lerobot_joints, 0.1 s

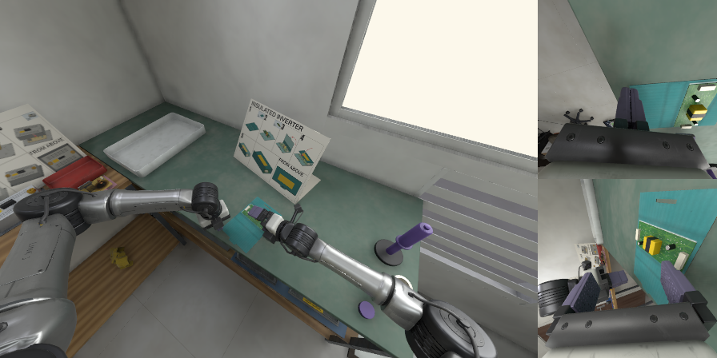R joints 62 11 -90 91 -129 20 92, 480 195 79, 20 89 -41, 9 -44 -90, 94. L joints 57 67 -77 120 -110 81 111, 406 334 43, 0 0 -100, 86 -52 0, 0. Torso joints 330. Base. Head 27 50. Camera 229 35 655, 57 29 -77, 45 -89 0
{"right_j1.pos": 61.9, "right_j2.pos": 10.9, "right_j3.pos": -90.2, "right_j4.pos": 91.1, "right_j5.pos": -129.0, "right_j6.pos": 19.9, "right_j7.pos": 91.6, "right_grip.pos": 100, "left_j1.pos": 56.9, "left_j2.pos": 67.5, "left_j3.pos": -77.5, "left_j4.pos": 119.5, "left_j5.pos": -109.8, "left_j6.pos": 80.5, "left_j7.pos": 111.3, "left_grip.pos": 0, "t1.pos": 330.4, "forward.pos": 0.0, "left.pos": 0.0, "turn_left.pos": 0.0, "pan.pos": 27.0, "tilt.pos": 50.0}

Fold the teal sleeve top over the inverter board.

{"right_j1.pos": 57.8, "right_j2.pos": 11.2, "right_j3.pos": -86.3, "right_j4.pos": 90.4, "right_j5.pos": -131.1, "right_j6.pos": 20.0, "right_j7.pos": 97.5, "right_grip.pos": 100, "left_j1.pos": 55.0, "left_j2.pos": 66.3, "left_j3.pos": -78.7, "left_j4.pos": 121.4, "left_j5.pos": -112.9, "left_j6.pos": 79.5, "left_j7.pos": 123.4, "left_grip.pos": 5, "t1.pos": 330.1, "forward.pos": 0.0, "left.pos": 0.0, "turn_left.pos": 0.0, "pan.pos": 27.0, "tilt.pos": 50.0}
